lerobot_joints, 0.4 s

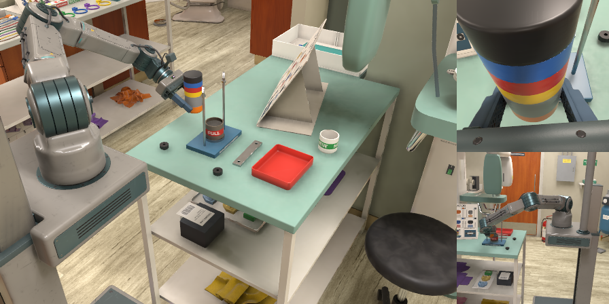R joints -61 79 -58 91 7 51 106, 581 43 109, 7 -83 -55, -100 -9 0, 59. Torso joints 605. Base. Camera -455 -750 820, 69 44 -57, 54 -84 0
{"j1.pos": -60.6, "j2.pos": 78.6, "j3.pos": -57.6, "j4.pos": 90.8, "j5.pos": 6.6, "j6.pos": 51.2, "j7.pos": 106.2, "grip.pos": 54, "t1.pos": 604.6, "forward.pos": 0.0, "left.pos": 0.0, "turn_left.pos": 0.0}

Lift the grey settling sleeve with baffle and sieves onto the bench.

{"j1.pos": -59.6, "j2.pos": 81.3, "j3.pos": -56.8, "j4.pos": 88.6, "j5.pos": 2.0, "j6.pos": 34.3, "j7.pos": 99.4, "grip.pos": 41, "t1.pos": 604.7, "forward.pos": 0.0, "left.pos": 0.0, "turn_left.pos": 0.0}
